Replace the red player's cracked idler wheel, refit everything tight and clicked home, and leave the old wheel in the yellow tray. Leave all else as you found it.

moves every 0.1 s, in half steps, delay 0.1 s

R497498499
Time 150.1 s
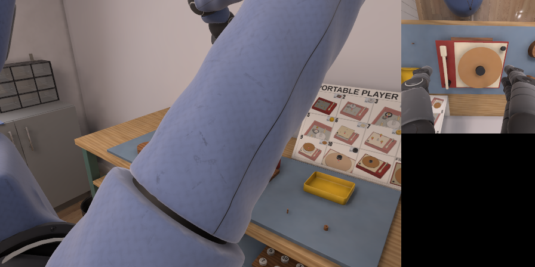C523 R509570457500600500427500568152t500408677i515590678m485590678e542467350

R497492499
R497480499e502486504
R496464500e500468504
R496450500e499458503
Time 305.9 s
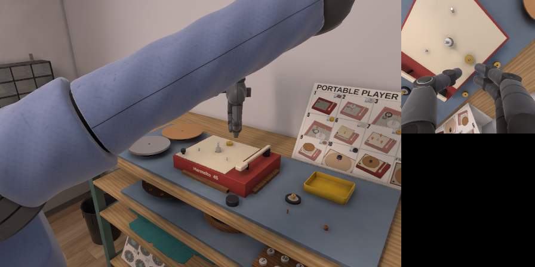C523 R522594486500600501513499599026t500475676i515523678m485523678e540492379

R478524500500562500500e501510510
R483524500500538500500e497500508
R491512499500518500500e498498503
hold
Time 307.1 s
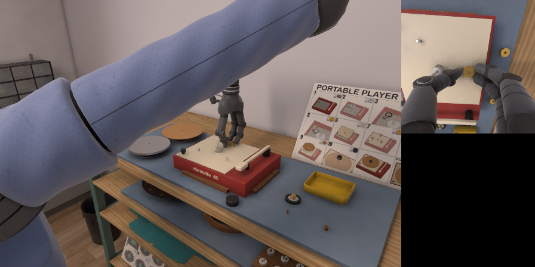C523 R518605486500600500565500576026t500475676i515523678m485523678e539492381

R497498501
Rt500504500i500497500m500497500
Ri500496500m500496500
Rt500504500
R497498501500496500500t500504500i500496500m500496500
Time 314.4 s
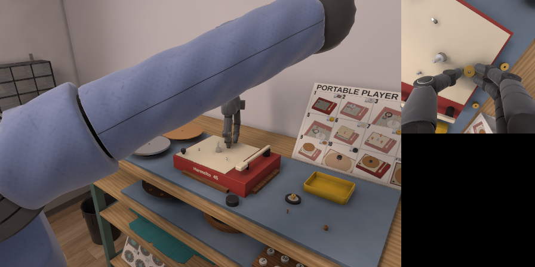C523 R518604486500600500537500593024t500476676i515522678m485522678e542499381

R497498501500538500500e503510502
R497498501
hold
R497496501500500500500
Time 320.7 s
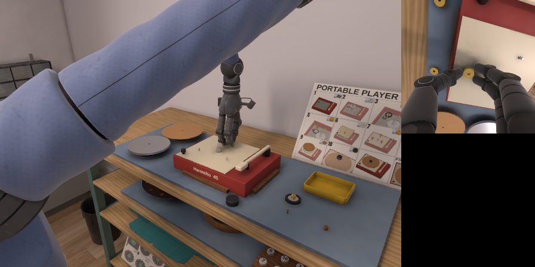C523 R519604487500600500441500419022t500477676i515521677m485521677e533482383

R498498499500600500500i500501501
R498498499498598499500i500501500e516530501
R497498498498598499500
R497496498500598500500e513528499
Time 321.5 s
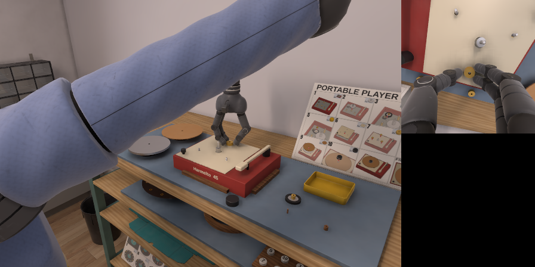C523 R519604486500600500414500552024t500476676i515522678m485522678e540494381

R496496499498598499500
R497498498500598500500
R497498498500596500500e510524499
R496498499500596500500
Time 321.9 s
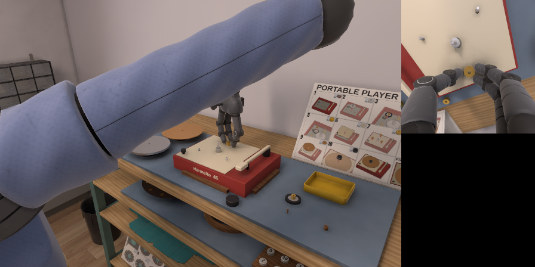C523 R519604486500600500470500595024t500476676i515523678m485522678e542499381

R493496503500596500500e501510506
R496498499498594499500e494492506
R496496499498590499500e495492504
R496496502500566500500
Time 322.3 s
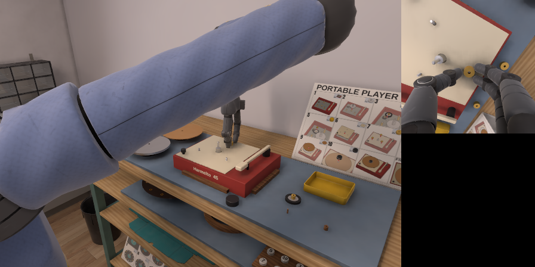C523 R518604486500600500540500592024t500476676i515523678m485522678e542499381

R497498501500530500500
hold
hold
Rt500505500i500495500m500495500e498496499
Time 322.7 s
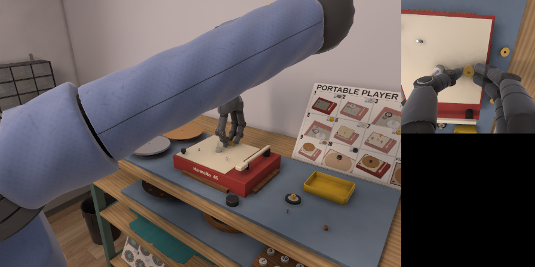C523 R518604486500600500565500576024t500476676i515523678m485522678e542500381

R497498501500498500500e496488499
R497498501500496500500m500495500e497492501
R498500499500492500500t500501500i500500499m500499500
R498500499500482500500t500504498i500498499m500498499
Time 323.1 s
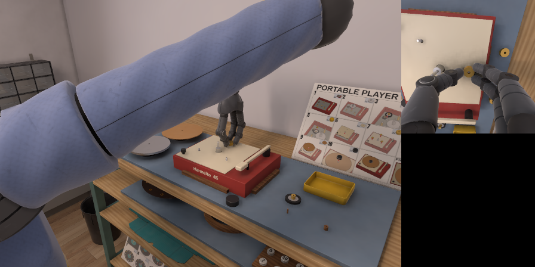C523 R518604486500600500564500577017t500479677i515519678m485518678e542497381

R498500499500468500500t500507497i500496498m500496498
R498498499500440500500t500508497i500495499m500495498e496490499
R498496499500416500500t500508497i500494498m500495498
R500496500500404500500e492480502
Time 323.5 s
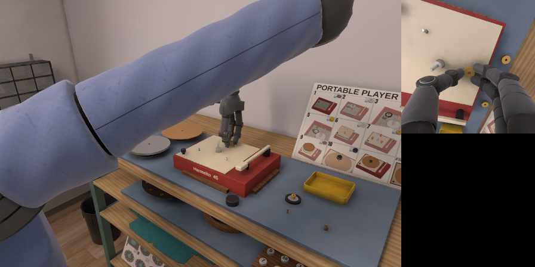C523 R518605486500600500542500591014t500481676i515519677m485516677e541496381

R500498500502402501500i500493498
R497498501503402499500e489478502
R498496499501402498500
R497496501500402500500e486476507
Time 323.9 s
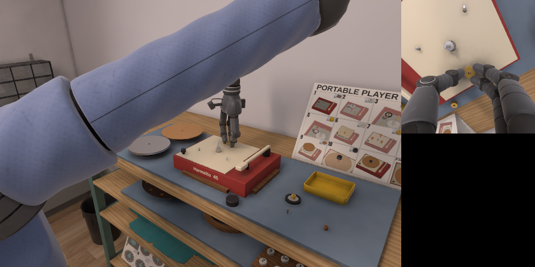C523 R519605486500600500472500596013t500482676i515519677m485515677e539491381

R497498501500402500500
R497496501500402500500e487478505
R496498499500402500500
R497498498500402500500e484476506
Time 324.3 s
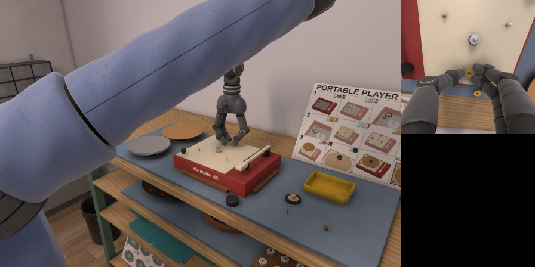C523 R519605486500600500415500552013t500482676i515518678m485516677e536485382

R496498499502400501500
R496498499501398498500e480472508
R497498498501400498500
R497498498500398500500e478472512
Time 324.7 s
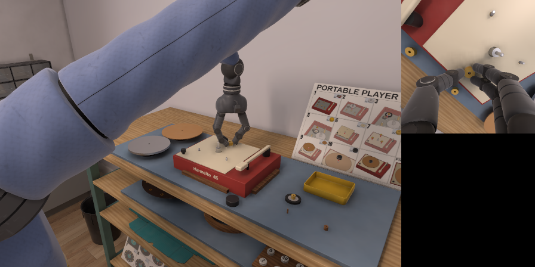C523 R519605487500600500402500481013t500481676i515518677m485516677e532479383

R497498498500398500500
R497498498500398500500e476472510
R497498498500396500500
R497498498500396500500e472472513
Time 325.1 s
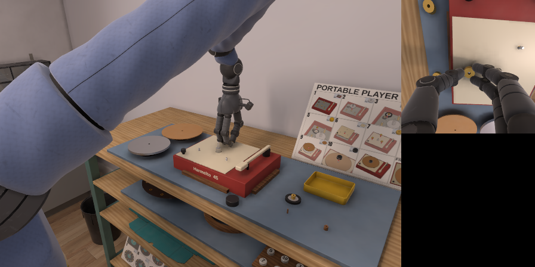C523 R518604487500600500442500418013t500481676i515518677m485515677e526472385

R498498496502398501500
R498498496503400499500e471472511
R498498496501398498500
R497498498500396500500
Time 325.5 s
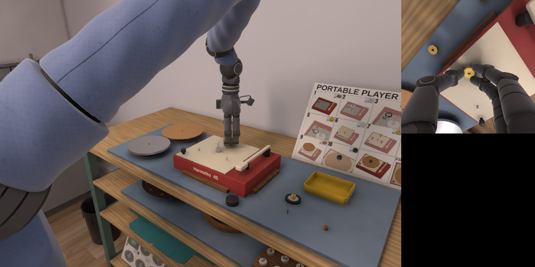C523 R518604487500600500515500401013t500481676i515517677m485515677e520465387

R498500499500400500500
R499498497500404500500e467474516
R498498496500404500500e474480514
R498498499502404501500e491494506
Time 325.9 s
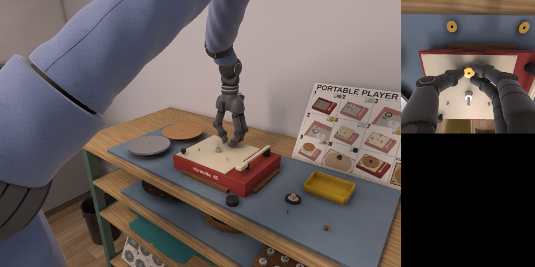C523 R518604487500600500578500438013t500480676i515517677m485515677e512458390

R498500499502406501500e502504501
R499498497501428498500e503506502
R498498499501464498500
Rm500498500
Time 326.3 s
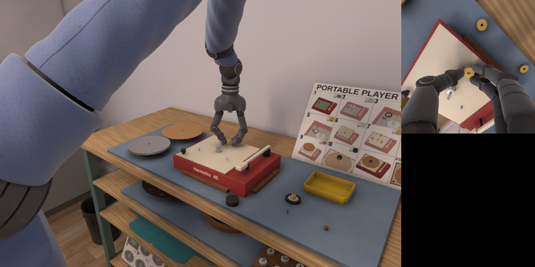C523 R518604486500600500600500498013t500480676i515517677m485514677e511457390

hold
hold
R497498501500504500500t500504499i500497499m500499499e511512502
R497498501500512500500t500499500i500499500m500500499e526524498
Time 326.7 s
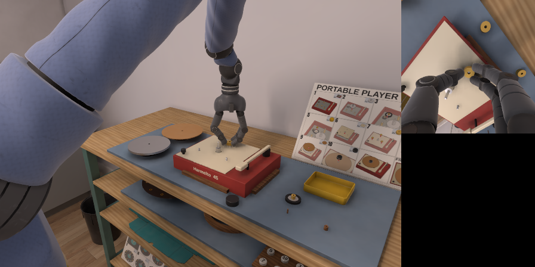C523 R518604486500600500600500503013t500480676i515517677m485515677e511457389

R497498501500546500500t500498500i500502500m500501500e552550487
R499496502498582499500t500497500i500503500m500503500
R499496502498598499500
R496494502498602499500
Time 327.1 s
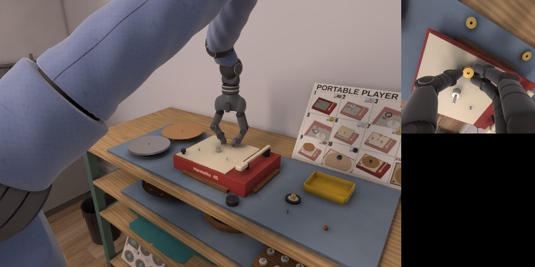C523 R518604486500600500592500462019t500477676i515519677m485517677e519464387

R497498501500602500500
R499498502500602500500i500501500m500502500
R498498499498602499500m500503500
R500498500498602499500i500502500m500503501e523534501
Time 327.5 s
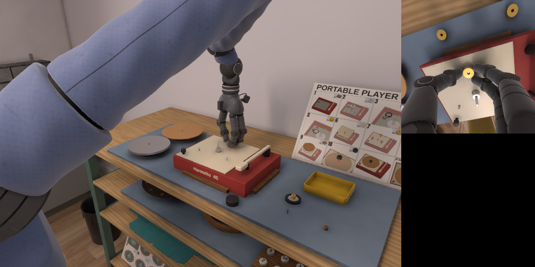C523 R518604487500600500540500408020t500477676i515521677m485519677e526472384

R499498502500600500500
R498498499500600500500
R498498499498600499500t500499500m500501500e520534499
R498496499498602499500m500501500
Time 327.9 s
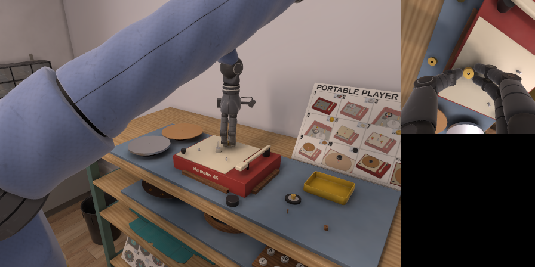C523 R519604487500600500467500406023t500477676i515522677m485521678e532479383

R497496501498602499500
R498498499500602500500e519532496
R498500499499600502500
R498496499499600502500
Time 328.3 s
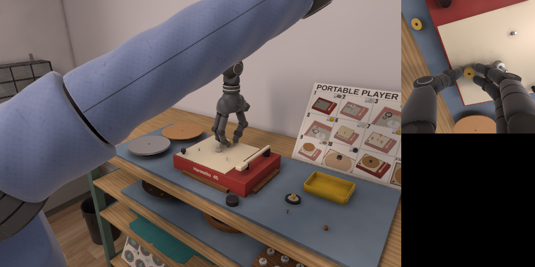C523 R519604487500600500411500455024t500476676i515522677m485522678e535485382

R497498498498598499500e514530500
R498498496498598499500
R497496498498596499500
R497498498500596500500e512528501
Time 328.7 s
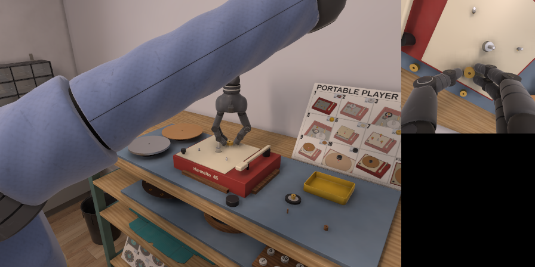C523 R519604486500600500404500527024t500476676i515522677m485522678e539491381

R496498499500596500500
R496498499500596500500
R497498498498598499500e511526502
R497496498498598499500
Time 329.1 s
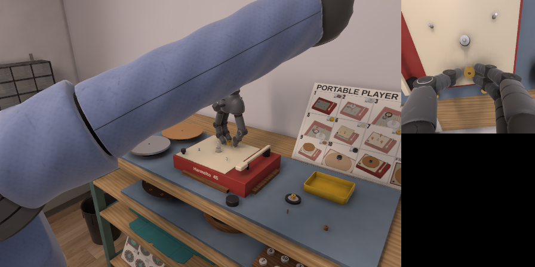C523 R519604486500600500445500584024t500476676i515522677m485522678e541497381

R496496499500596500500e508522503
R496498499500592500500
R494496501500588500500e501506503
R496498499500590500500e495490504
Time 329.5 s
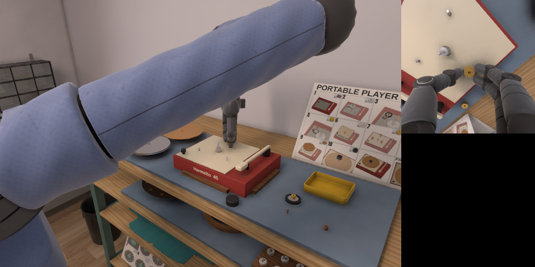C523 R518604486500600500513500599024t500476676i515522677m485522678e543500381

R496498499500588500500
R496496502500572500500e503510502
R497498501500538500500
hold
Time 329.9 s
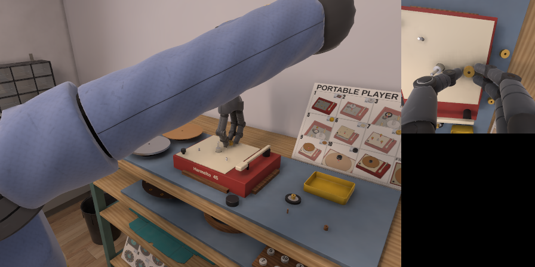C523 R518604486500600500564500576024t500476676i515522677m485522678e543500381

hold
hold
R497498501t500504500i500496500m500496500e498498503
R497500501500498500500e493488503
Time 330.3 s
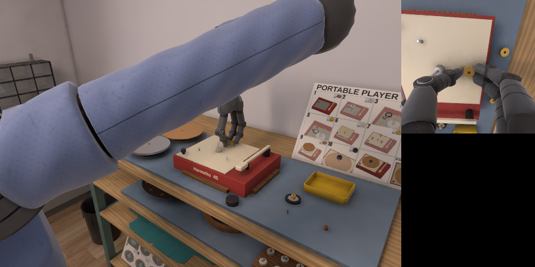C523 R518604486500600500565500576024t500476676i515522677m485522678e543500381

R497498501500494500500t500504500m500496500
R498498499500492500500t500499500i500500501m500501500
R498500499500482500500t500502499i500499500m500499500
R498500499500468500500t500506498i500497499m500497499
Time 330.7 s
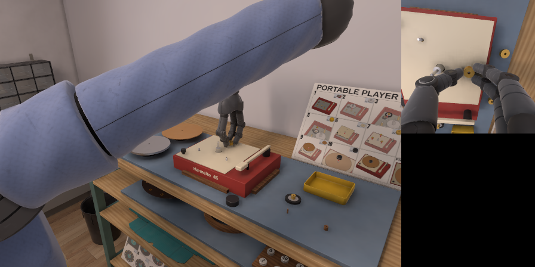C523 R518604486500600500561500579019t500478677i515519678m485519678e542497381

R498498499500442500500t500509497i500495498m500494498
R498496499500416500500e492482502
R498496499500404500500i500494498m500496499
R500496500501402498500e489476502
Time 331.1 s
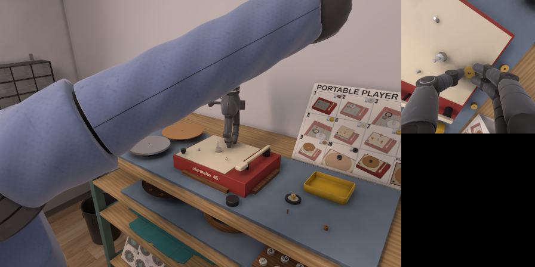C523 R518605486500600500517500599014t500481676i515519678m485516677e541495381

R499496502502402501500
R497496501500402500500
R497498501500402500500i500493498m500496499e487478505
R497496501501402498500
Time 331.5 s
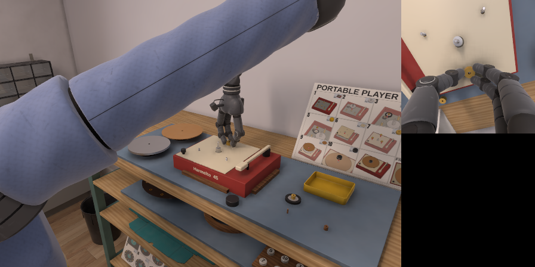C523 R519605486500600500446500584014t500481676i515519677m485516677e538490381

R497496501503402499500e488478504
R498498499500402500500
R497496498500402500500e483474508
R496498499500402500500
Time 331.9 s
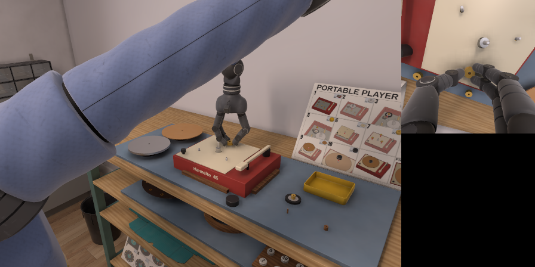C523 R519605487500600500404500527014t500481676i515518678m485516677e535484382

R496498499500400500500
R497498498500398500500e480474508
R497498498500398500500
R497496498501398498500e476470510
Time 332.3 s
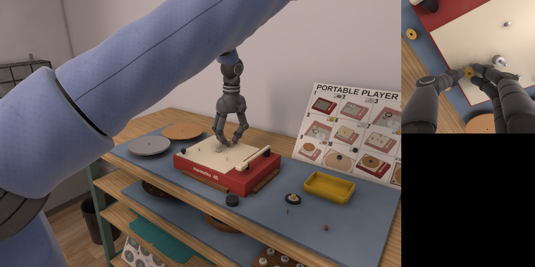C523 R519605487500600500411499454014t500481676i515518677m485516677e531478384

R497498498502398501500
R497498498502398501500e476472510
R497498498501398498500
R497498498501398498500
